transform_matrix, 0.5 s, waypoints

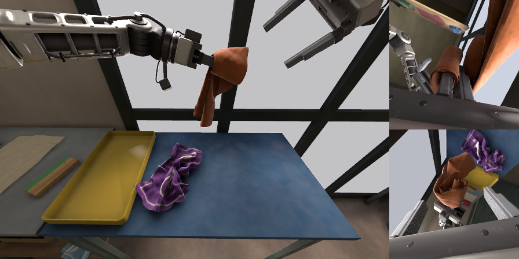R 474 -184 442, 24 67 -70, -82 -24 -51, 100. L 488 -76 389, 0 -96 -29, 98 5 -17, 7. Base. Head 0 39. Camera 126 0 481, 78 0 -63, 0 -100 0
right matrix: 0.513 -0.824 0.242 0.474 -0.700 -0.238 0.673 -0.184 -0.497 -0.515 -0.699 0.442; gripper: 0.100
left matrix: -0.179 0.984 -0.003 0.488 0.285 0.049 -0.957 -0.076 -0.942 -0.172 -0.289 0.389; gripper: 0.007
base: 0.000 0.000 0.000
head: 0.001 0.682

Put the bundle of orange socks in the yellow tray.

right matrix: 0.513 -0.824 0.242 0.474 -0.700 -0.238 0.673 -0.167 -0.497 -0.514 -0.699 0.434
left matrix: 0.690 0.710 0.142 0.483 0.377 -0.184 -0.908 -0.073 -0.618 0.680 -0.394 0.395; gripper: 0.008
base: 0.000 0.000 0.001
head: 0.000 0.681
